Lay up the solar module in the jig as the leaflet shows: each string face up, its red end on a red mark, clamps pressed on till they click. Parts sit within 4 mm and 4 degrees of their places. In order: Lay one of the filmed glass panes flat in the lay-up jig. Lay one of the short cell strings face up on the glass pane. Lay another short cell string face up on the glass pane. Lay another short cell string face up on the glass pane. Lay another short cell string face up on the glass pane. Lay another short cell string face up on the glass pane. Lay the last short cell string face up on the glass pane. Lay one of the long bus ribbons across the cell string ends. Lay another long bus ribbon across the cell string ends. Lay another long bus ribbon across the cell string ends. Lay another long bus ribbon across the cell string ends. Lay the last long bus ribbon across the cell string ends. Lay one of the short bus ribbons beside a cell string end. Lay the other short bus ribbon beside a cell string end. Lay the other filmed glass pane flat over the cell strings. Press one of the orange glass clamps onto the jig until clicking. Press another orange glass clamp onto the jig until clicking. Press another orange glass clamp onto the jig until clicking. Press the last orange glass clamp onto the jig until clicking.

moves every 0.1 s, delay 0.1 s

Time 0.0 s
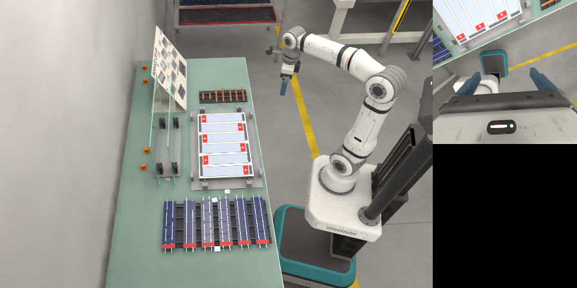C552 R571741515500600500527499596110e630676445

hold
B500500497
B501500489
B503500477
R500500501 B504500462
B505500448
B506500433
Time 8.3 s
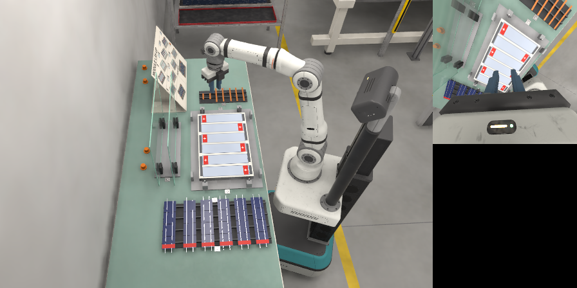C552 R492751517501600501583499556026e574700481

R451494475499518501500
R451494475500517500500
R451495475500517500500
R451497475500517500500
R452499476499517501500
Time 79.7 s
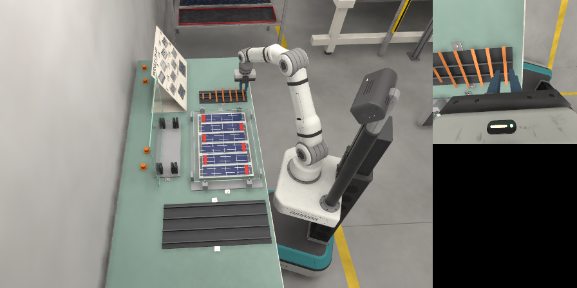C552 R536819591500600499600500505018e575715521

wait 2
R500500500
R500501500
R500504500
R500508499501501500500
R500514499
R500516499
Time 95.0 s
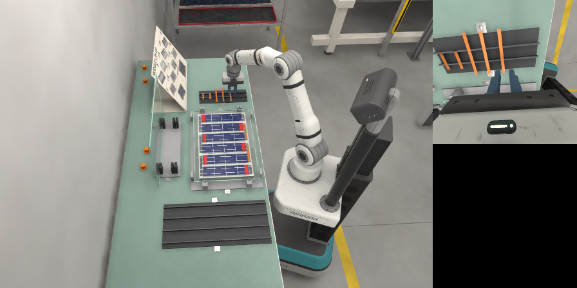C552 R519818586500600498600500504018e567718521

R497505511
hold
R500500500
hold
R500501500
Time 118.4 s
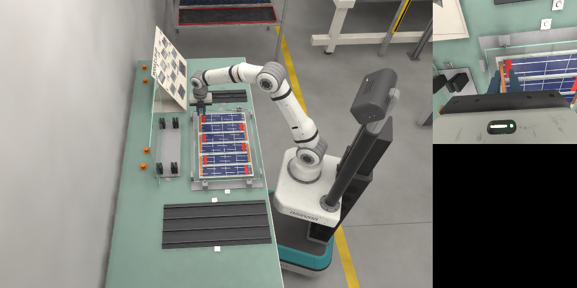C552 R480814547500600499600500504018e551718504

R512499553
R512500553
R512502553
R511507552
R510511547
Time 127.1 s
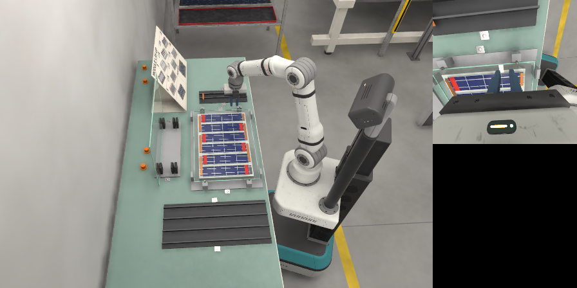C552 R517812558501600500600499505018e572712501

R458504533
R458504533
R458504533
R458505533
R460510531
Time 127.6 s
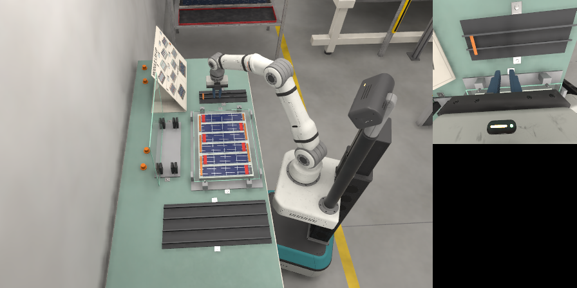C552 R495814576501600500600499505018e555727516

R463513528
R472513521
R483511514
R493506507
R498501502
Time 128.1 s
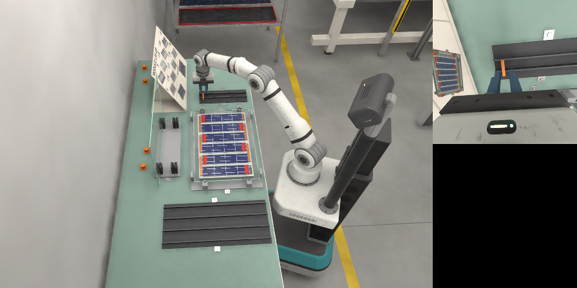C552 R480820587501600500600499505018e545742525

hold
hold
R500504500
R500508500
R500513501
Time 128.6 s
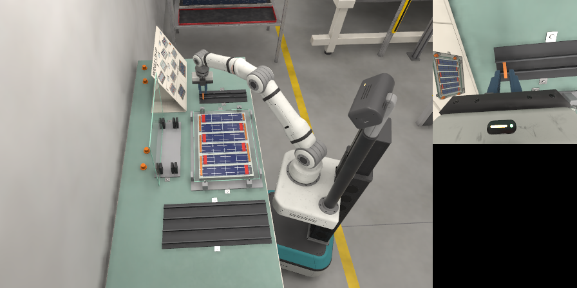C552 R480821588500600500600500505018e545742525

R500515501
R500513501
R500508500
hold
hold
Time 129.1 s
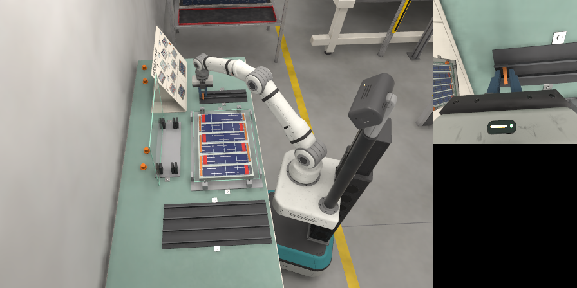C552 R480827588500600500600500505018e544744526

R500500500499500500489
hold
R501500500
hold
hold
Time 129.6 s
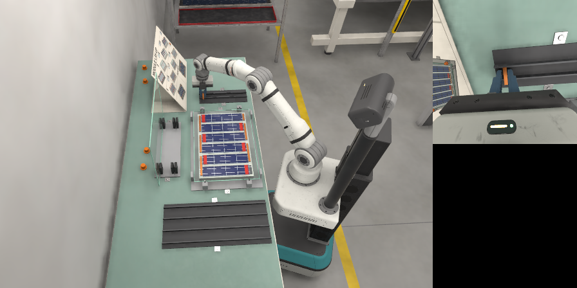C552 R480827588500600499600500505007e544744526

hold
R500500500501500500497
hold
hold
hold
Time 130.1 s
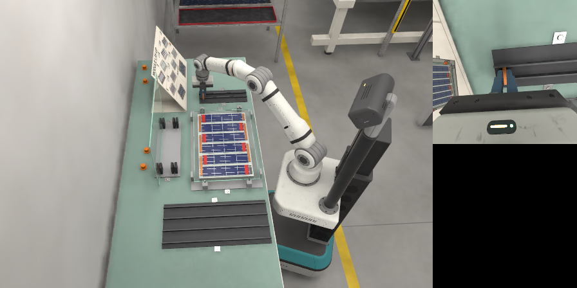C552 R480827588500600500600500505007e544744526

R501494498
R502486496
R505476488
R509471480
R515475468
R520484459499500500500
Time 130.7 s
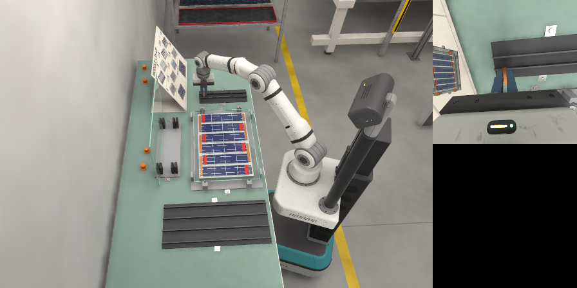C552 R482817582500600501600500505007e549733519

R523493453
R524498451
R524500450
R524500449
R524499449
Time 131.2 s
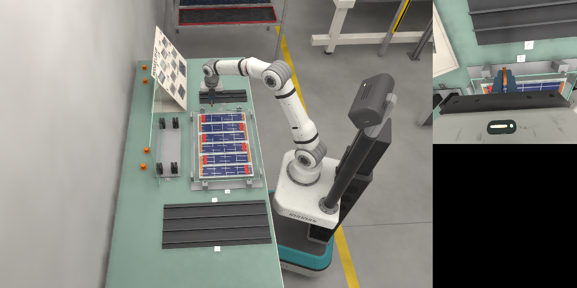C552 R493815559500600500600500505007e559719505

R524499449
R524500450
R524500450
R524500450
R524500449
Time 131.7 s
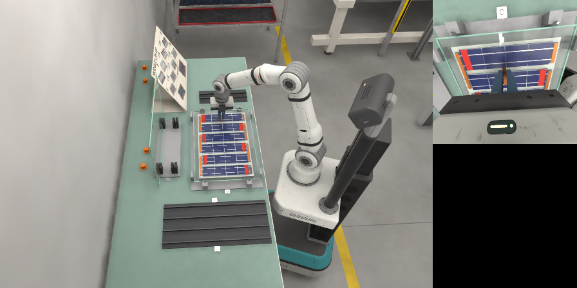C552 R507815530500600500600500505007e576707486

R524500449
R524500450
R524500450
R523500449
R523499449
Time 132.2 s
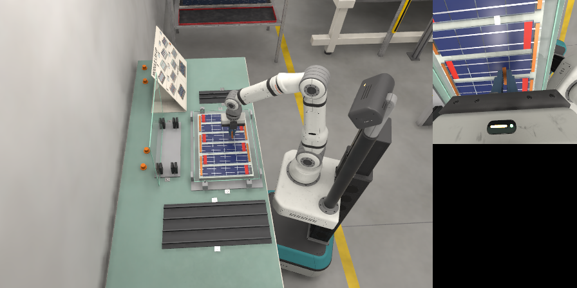C552 R519815503500600500600500505007e591702474

R524499449
R524500449
R524500449
R523500451
R521500454
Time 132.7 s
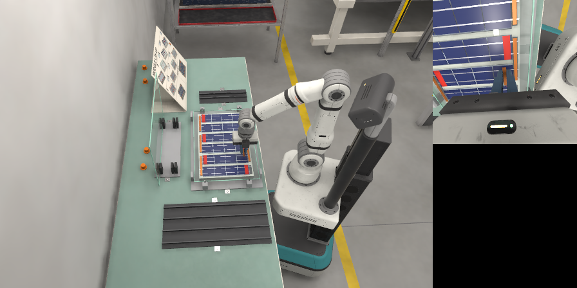C552 R532815476500600501600500505007e608701470

R516500464
R510499476
R504499488
hold
hold
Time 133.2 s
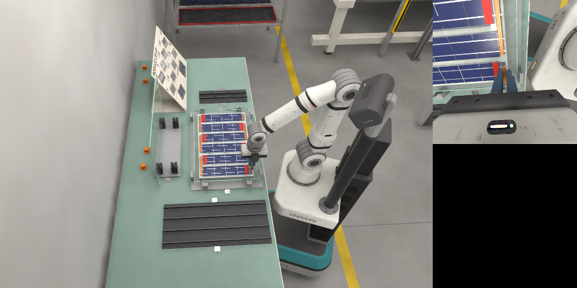C552 R538815463500600500600500505007e613702471

hold
hold
R498503500
R495508500
R495512500
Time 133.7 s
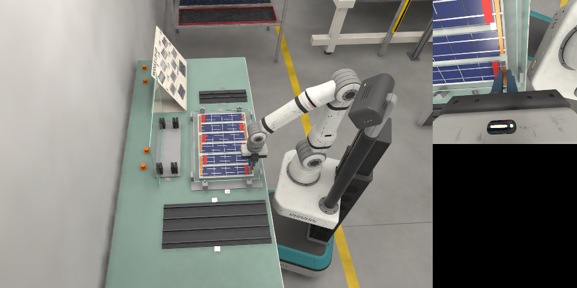C552 R538816463500600500600500505007e610702470

R498514500
R501511500501500500500
R503506500
R502502500
R501500500500500500505
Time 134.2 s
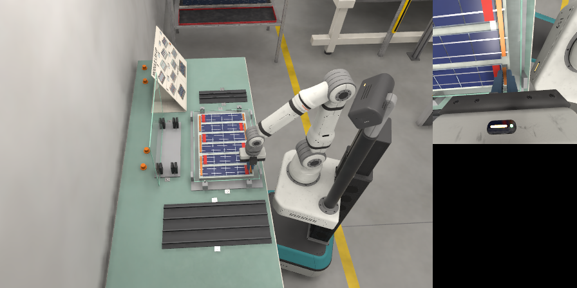C552 R537821463500600501600500505007e606701470

R500500500
hold
hold
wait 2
R500498500
R500494500e501495500
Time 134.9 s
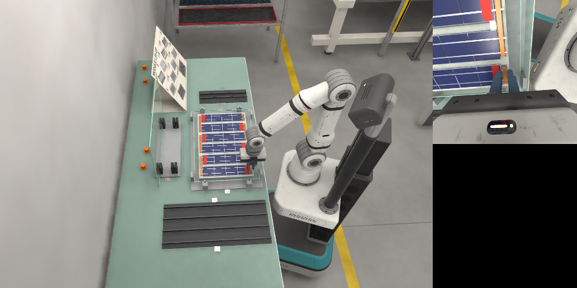C552 R537822463500600501600500505012e606701470

R500488500e500488500
R500482500e500481500
R500477500e502479500
R500473500e504479500
R500475500e503479500
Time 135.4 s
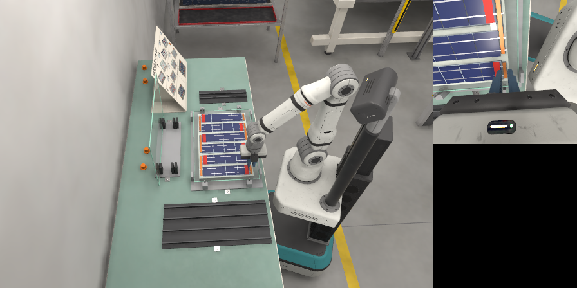C552 R537813463500600501600500505012e608693470

R500478500e500479500
R500480500e499479500
R500479500e499479500
R500479500e500479500
R500480500e499479500
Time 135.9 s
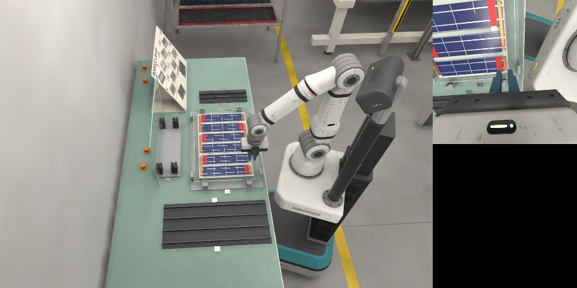C552 R537801463500600501600500505012e608681470

R500479500e500479500
R500479500e500479500
R500480500e499479500
R500479500e499479500
R500479500e500478500
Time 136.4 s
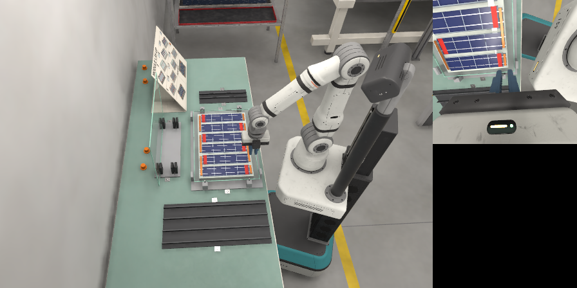C552 R537790463500600501600500505012e608670470

R500479500e499478500
R500483500e496478499
R500488500e495482499
R500494500e497491500
hold
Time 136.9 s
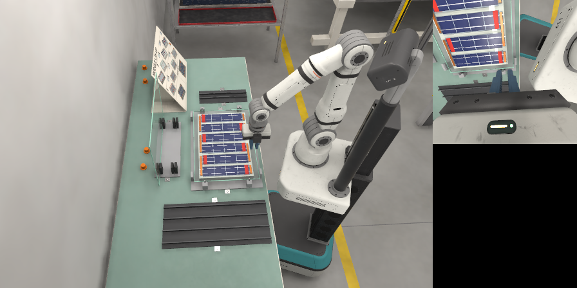C552 R537781463500600501600500505012e606661470

hold
hold
hold
R493497502500500500514
R484494505
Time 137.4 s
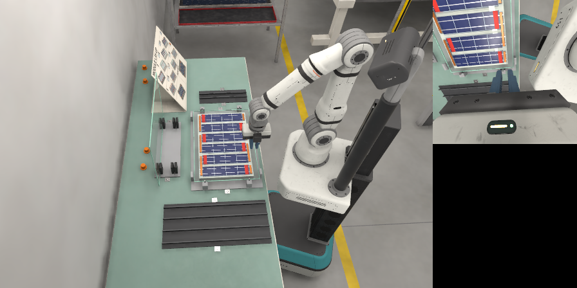C552 R537781463500600501600500505012e606661470

R470488510
R458484513
R450481515
R448481516
R447480517
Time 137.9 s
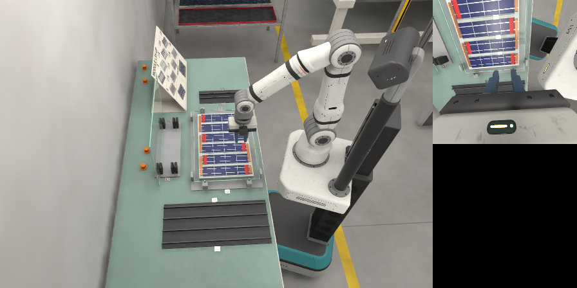C552 R518773469500600500600500505026e591662470

R447480517
R447480516
R447480516
R448480517500500501500
R448480517
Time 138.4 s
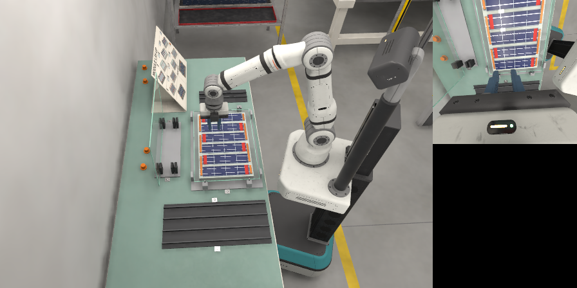C552 R492764477501600500600499505026e575665471

R448480516
R447481516
R447481516
R447481516
R447483517
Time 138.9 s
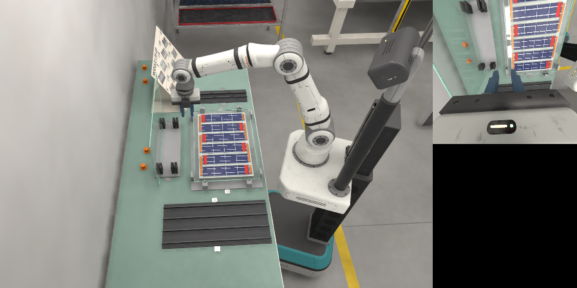C552 R465753486500600500600500505026e554674475

R447488517
R447494516
R449498515
R461501512
R474502508
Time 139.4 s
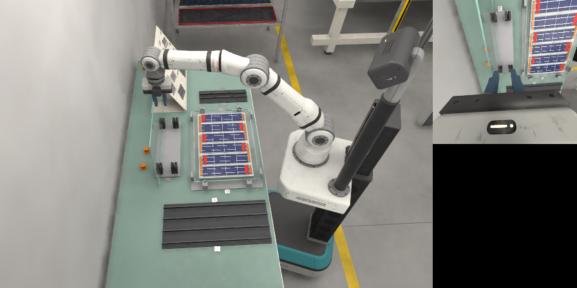C552 R435748495500600500600500504026e524701481

R488500504
hold
hold
hold
hold
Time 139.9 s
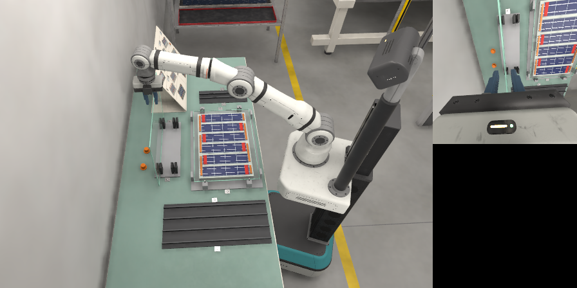C552 R430748497500600500600500504026e520707482

hold
R500504500
R500509500
R500516501
R500521501499500501488
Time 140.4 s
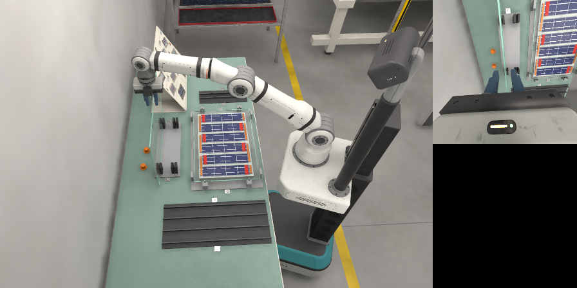C552 R430752497500600501600500504026e521706482

R500524501
R501523501
R500517500
R500510500
R500505500
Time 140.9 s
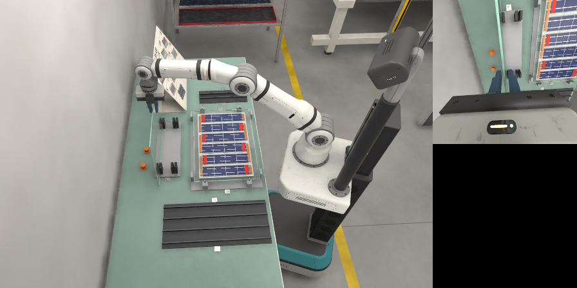C552 R430762497499600500600501504014e522704482

hold
hold
R500499500500500500486
hold
hold
hold
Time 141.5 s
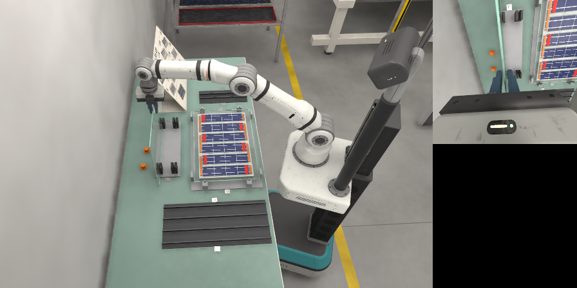C552 R430762497499600500600501504003e522705482

hold
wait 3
R501494500
R501486500
R501475500
R502467500
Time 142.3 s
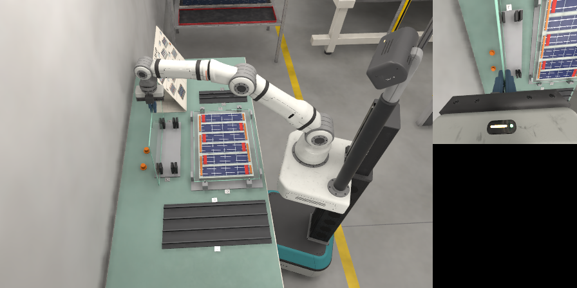C552 R430759497500600499600500504003e522705483

R502463500
R503467500
R508478500501500499500
R516489500
R529493501500500497500
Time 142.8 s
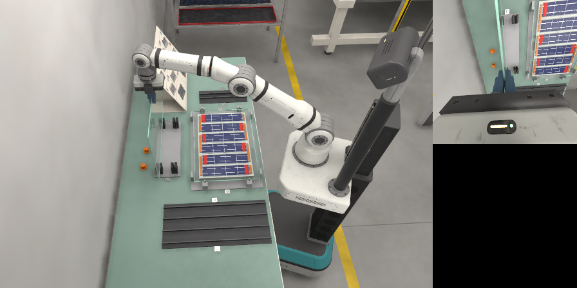C552 R432747498501600500600499504003e523703482

R544492502500500495500
R553493503500500493500
R554496504501500493500
R555498504500500493500
R555499504500500493500
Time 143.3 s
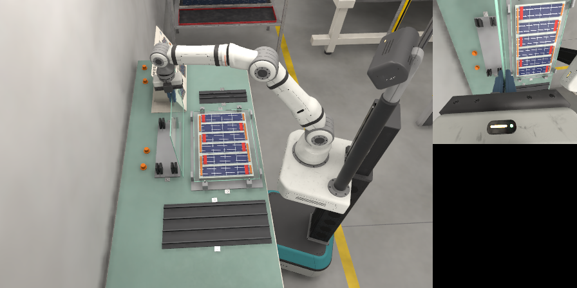C552 R458747499511599501599489505003e543683481

R554499503500500494500
R554499503501500493500
R554500503501501493500
R554501504500501493500
R552501504500500493500
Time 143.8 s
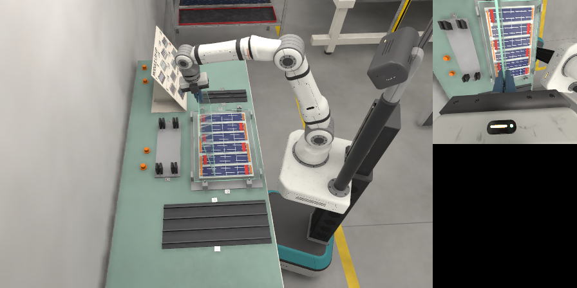C552 R486749500521598501598479504003e562671479

R550501503500500493500
R548501503500500493500
R546501503500500494500
R542502503501500494500
R537502502501500494500
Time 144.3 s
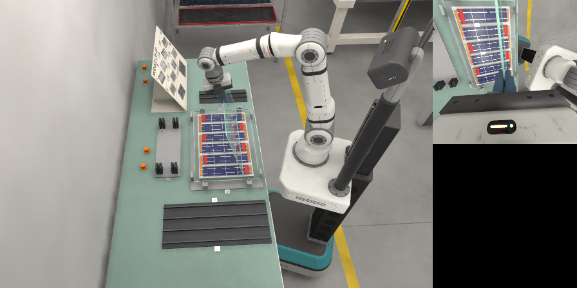C552 R511752502530595502595470504003e577665477

R527502501500500495500
R516501501
R507500501
hold
R500497500500500497500
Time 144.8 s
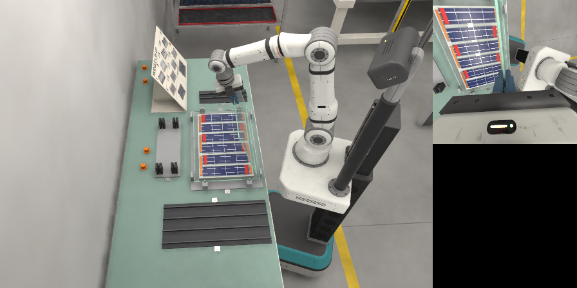C552 R519754502533595502594467504003e582664476

hold
hold
R503501499501500498500
R505505499
R506508499500500497500
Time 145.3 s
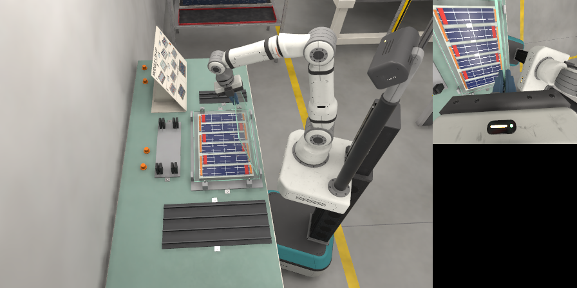C552 R520756502534594503594466504003e581664476

R506509499
R505507499
R503503499
hold
R502500500500500499515
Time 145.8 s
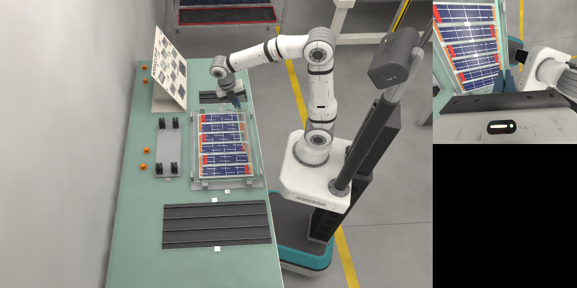C552 R521760502535594502594465504003e581664477

R502499500500500500509
hold
hold
R500500500501500499500
hold
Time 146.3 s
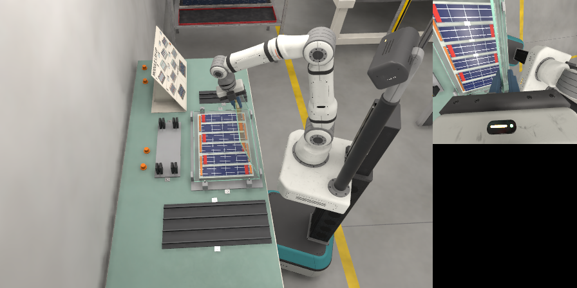C552 R522760502535594502594465504012e581664477

R501500500
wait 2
R495501500500500497505
R487504499500500494521
R475509498500500492500
R466515498500500490522
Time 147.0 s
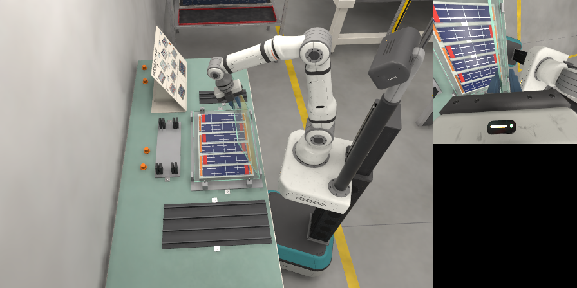C552 R518761501540592502591460504027e572667478

R461522498501500492500
R458528497501500496500
R460532497
R464534497
R467537498
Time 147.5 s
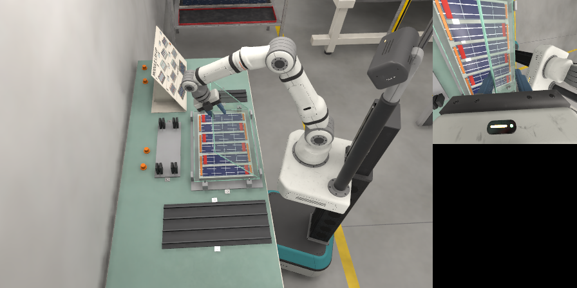C552 R497775500549587503587451504045e546680482

R470539498
R473541498
R477542498
R481541499
R485539499
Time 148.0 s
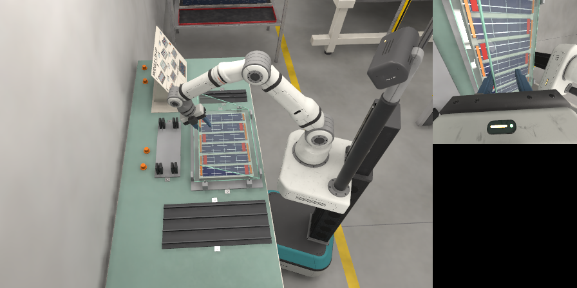C552 R483797500549587503587451504045e529696483

R489535499
R492531499
R495522500
R498514501
R499506501
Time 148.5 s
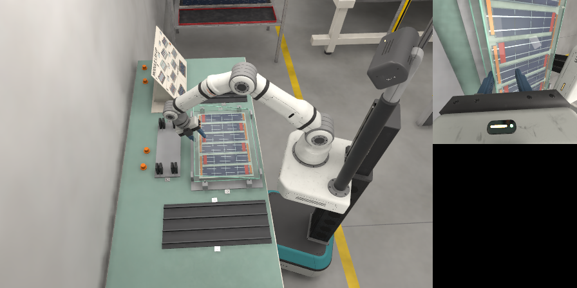C552 R478813499549587503587451504045e521706484

hold
R501498500
hold
hold
R501499500
R501501500
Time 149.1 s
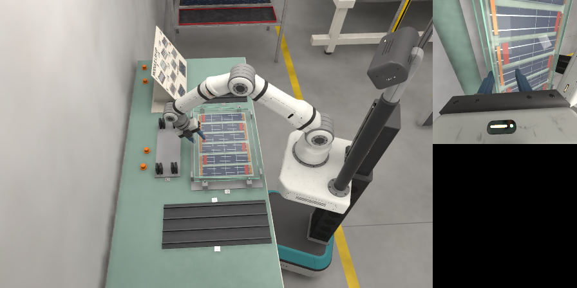C552 R477815499548587503587451504045e521706484

R501504500
R500505500500501501500
R499504500
R497502501
R496500500
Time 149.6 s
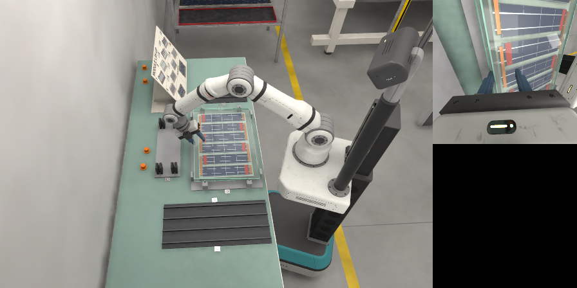C552 R476818499548588502588452503045e520709485

R496500500
R496499500
R495500500
R496499500
R498499500
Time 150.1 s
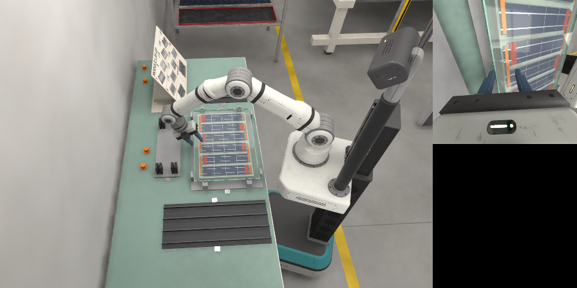C552 R474818499548588502588452503044e518711484

hold
hold
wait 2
R498498500
R496494500
R495489500499500502500
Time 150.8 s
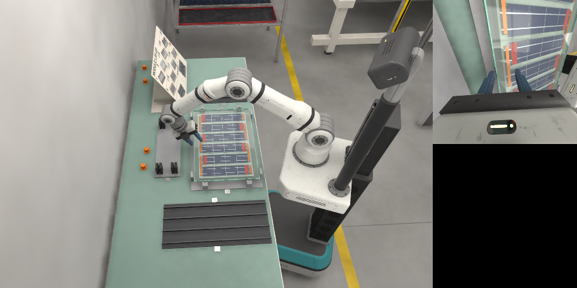C552 R473818499548588502588452503044e518711484

R496484500499500504500
R502480500500500508500
R509480500500500512500
R514480500499500515500
R515482501499500515500
